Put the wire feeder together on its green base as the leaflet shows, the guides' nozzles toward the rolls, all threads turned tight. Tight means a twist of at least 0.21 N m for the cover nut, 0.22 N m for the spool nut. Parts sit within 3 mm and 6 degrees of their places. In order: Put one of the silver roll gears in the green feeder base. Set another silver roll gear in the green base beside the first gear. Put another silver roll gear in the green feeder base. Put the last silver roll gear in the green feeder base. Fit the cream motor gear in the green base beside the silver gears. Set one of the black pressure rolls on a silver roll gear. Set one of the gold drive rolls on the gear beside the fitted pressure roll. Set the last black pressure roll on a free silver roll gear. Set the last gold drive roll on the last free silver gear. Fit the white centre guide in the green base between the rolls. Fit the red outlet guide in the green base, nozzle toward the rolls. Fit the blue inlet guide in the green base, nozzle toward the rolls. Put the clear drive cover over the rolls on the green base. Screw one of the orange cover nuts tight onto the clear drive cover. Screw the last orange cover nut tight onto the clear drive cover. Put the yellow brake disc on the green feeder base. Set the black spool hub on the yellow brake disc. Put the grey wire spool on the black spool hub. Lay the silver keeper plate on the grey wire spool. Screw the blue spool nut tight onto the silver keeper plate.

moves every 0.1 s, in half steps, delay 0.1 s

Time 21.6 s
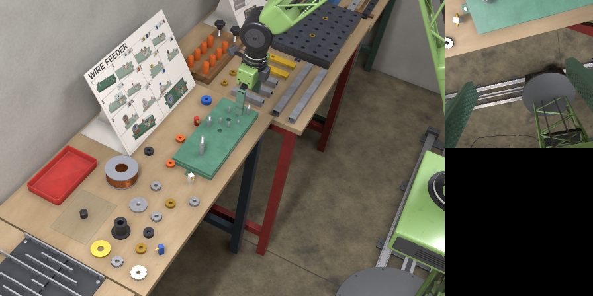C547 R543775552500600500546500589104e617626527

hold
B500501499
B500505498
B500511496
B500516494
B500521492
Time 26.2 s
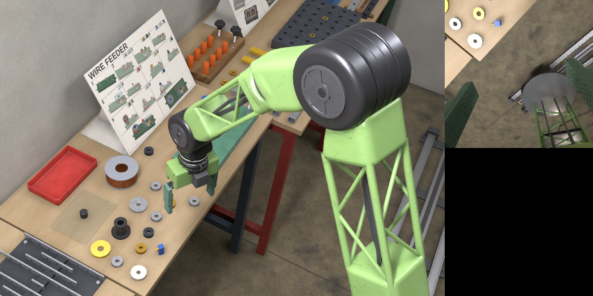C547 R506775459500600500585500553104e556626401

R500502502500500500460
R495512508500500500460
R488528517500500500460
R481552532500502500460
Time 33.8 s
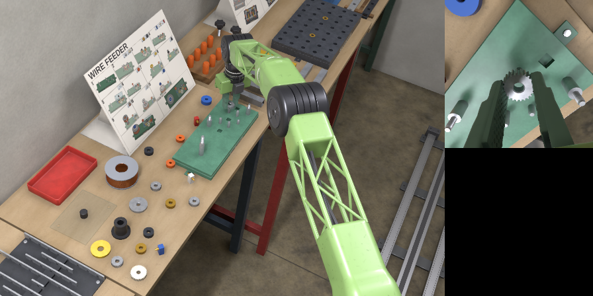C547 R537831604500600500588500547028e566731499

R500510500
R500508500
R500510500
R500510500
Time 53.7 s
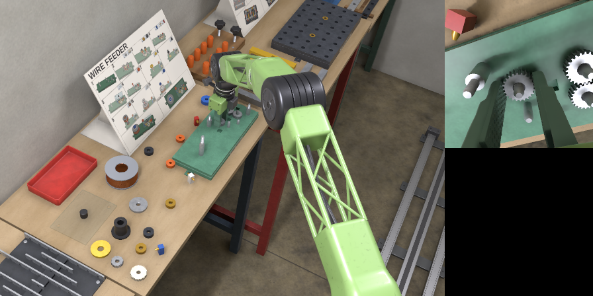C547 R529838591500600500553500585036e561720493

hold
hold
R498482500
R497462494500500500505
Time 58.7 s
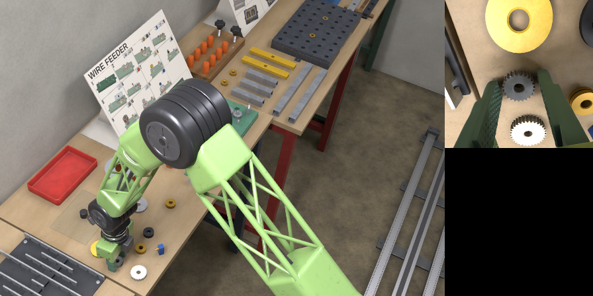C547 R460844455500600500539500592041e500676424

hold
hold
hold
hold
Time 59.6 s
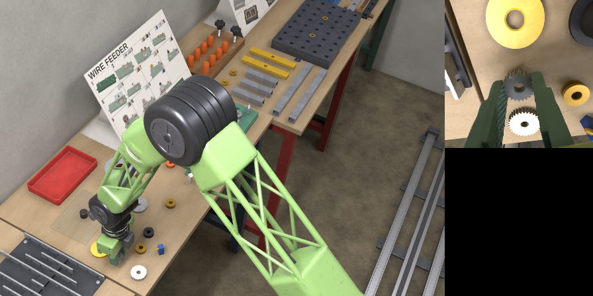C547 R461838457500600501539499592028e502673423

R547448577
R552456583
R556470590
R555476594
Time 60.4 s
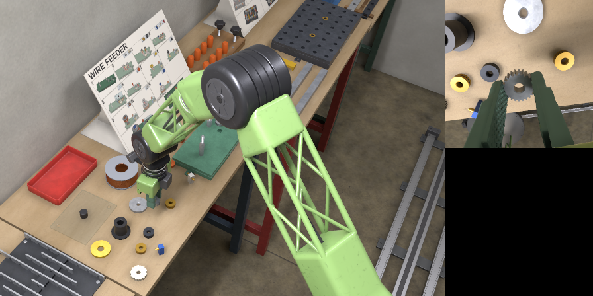C547 R483823495500600500539500592028e526667440

R555482594
R555482594
R557480594
R557480594
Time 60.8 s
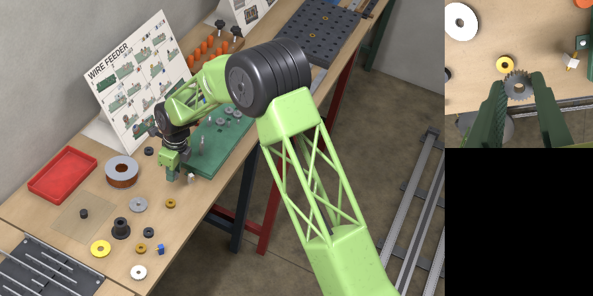C547 R495819516500600500540500592028e536669450

R557482592
R555482592
R557480592
R557484594500502500500
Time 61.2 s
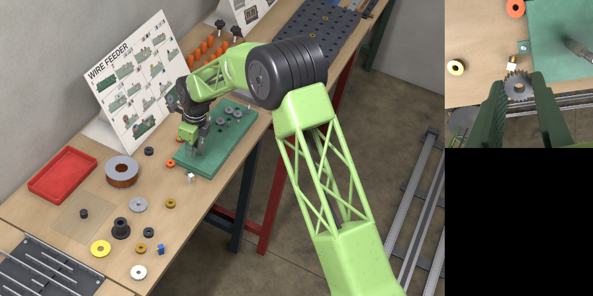C547 R508815537500600500540500592028e546673460

R557490594
R555498594
R555512592
R555528592
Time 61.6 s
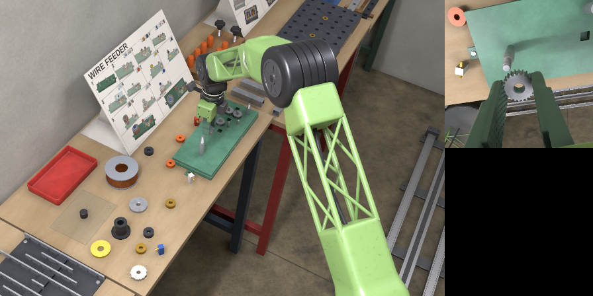C547 R520813558500600499540501592028e555681470

R554536590
R554538588
R550542583
R543544573502502500500
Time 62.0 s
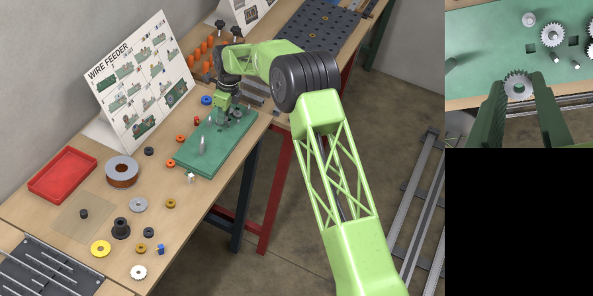C547 R531821578500600499540501592028e562696483

R528542547
R514536521
R503522506
hold
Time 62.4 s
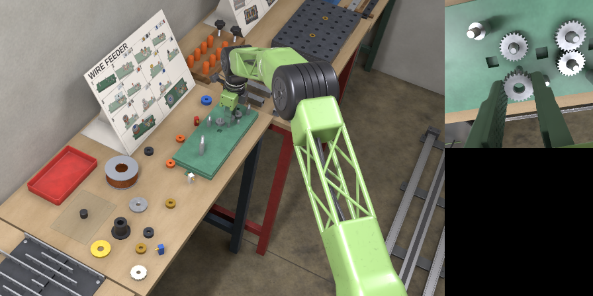C547 R536830587500600500541500591028e565709490

hold
hold
hold
R498502500
hold
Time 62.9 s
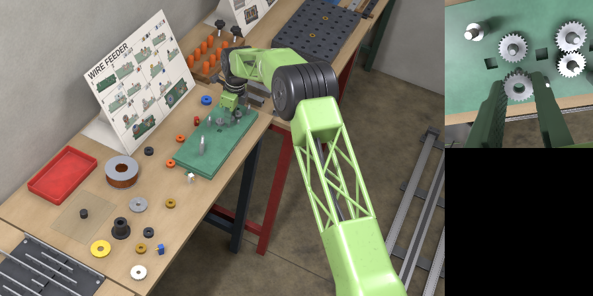C547 R536830587500600500541500591028e565709491

R498506500
R500508500
R500510500
R500510500
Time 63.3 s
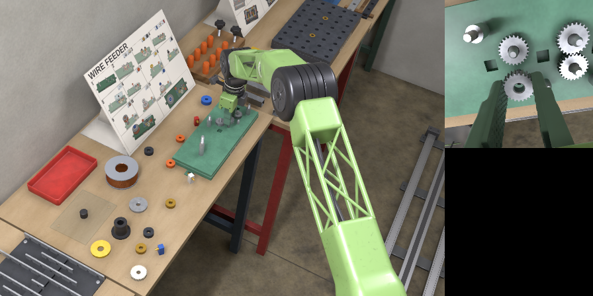C547 R536831587500600500541500591028e565710491

R500508500
R500510500
R500510498
R500510500
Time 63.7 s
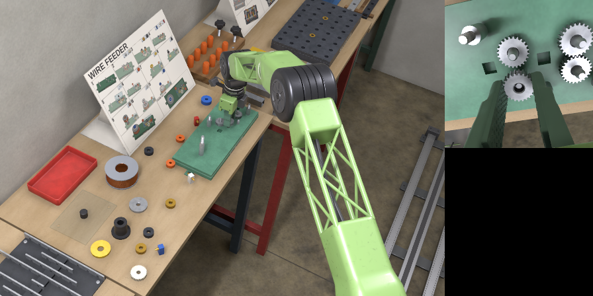C547 R536833587500600500541500591028e565711491

R500508500
R500510500
R500510500
R500510500
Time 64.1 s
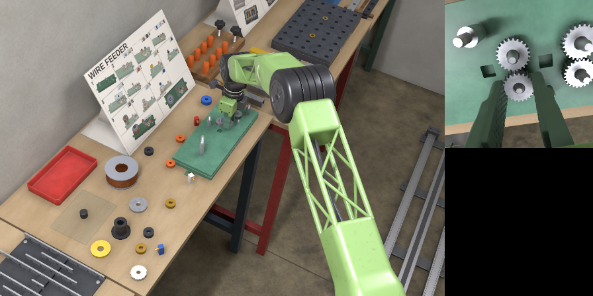C547 R536836587500600500541500591028e565713492

R500508500
R500506500
R500504500
R500504500
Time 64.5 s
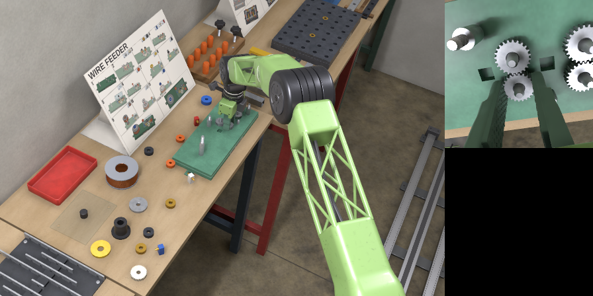C547 R536838587500600500541500591028e565714492

R500502500500500500510
R500502500500500500508
hold
hold
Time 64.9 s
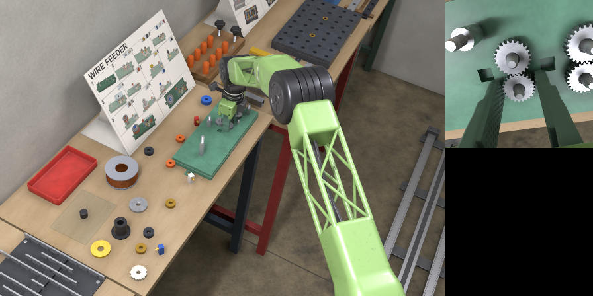C547 R536838587500600500541500591036e565714492

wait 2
R500484500
R497464494500500500517
R487442471500502500500
R475432445500506500500
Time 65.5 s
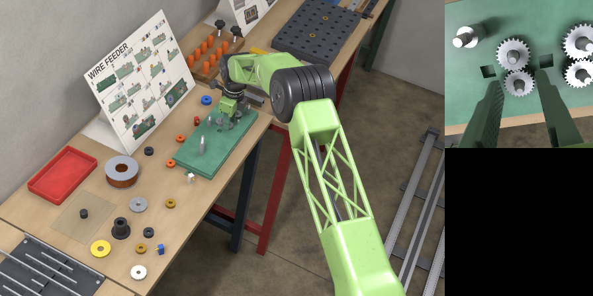C547 R536834587500600500541500591038e565711491

R465428428500508500500
R464432420500508500500
R462442414498508500500
R459450410498510500500
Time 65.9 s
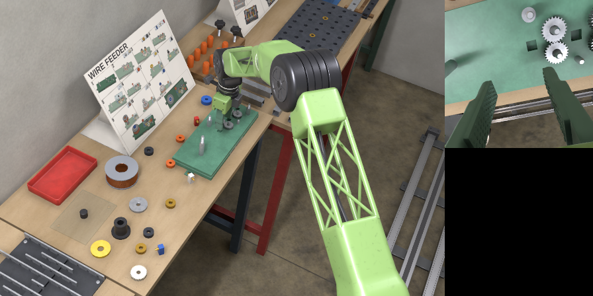C547 R529819572500600501546499589053e561692480

R457478405498510500500
R453502401500510500500
R453516401500512500500
R454518399498510500500
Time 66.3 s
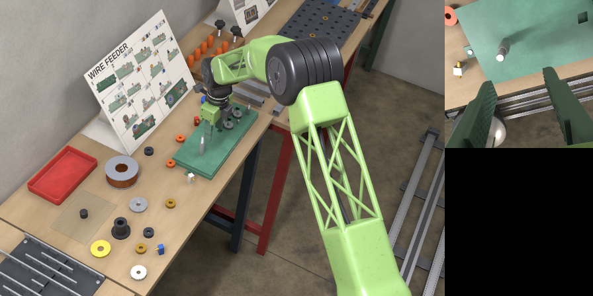C547 R520814551500600501552499585053e556677468

R453518401498510500500
R454518399498512500500
R454516399498510500500
R454516399500510500500
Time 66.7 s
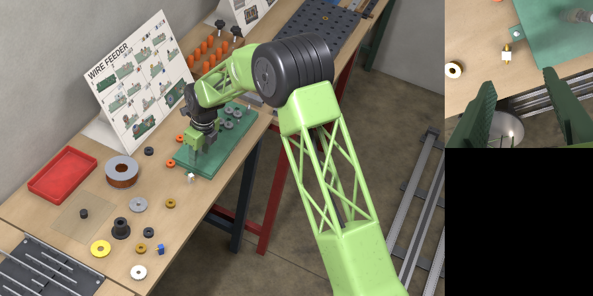C547 R511818528500600500560500580053e548670458

R453518401500510500500
R454518399498510500500
R456518399498512500500
R453518401498512500500
